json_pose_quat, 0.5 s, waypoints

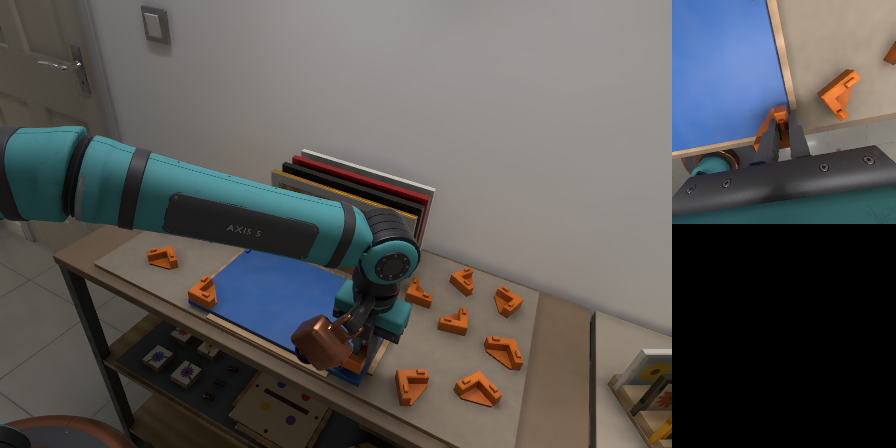R 446 -537 67, 0 0 -100, -3 -100 0, 14. Camera -10 -648 645, 76 31 -57, 42 -90 8
{"arm": {"position": [0.446, -0.537, 0.067], "rotation": [0.001, -1.000, 0.014, 0.002], "gripper": 0.014}}

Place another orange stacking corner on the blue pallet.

{"arm": {"position": [0.447, -0.538, 0.060], "rotation": [0.000, -1.000, 0.015, 0.002], "gripper": 0.000}}
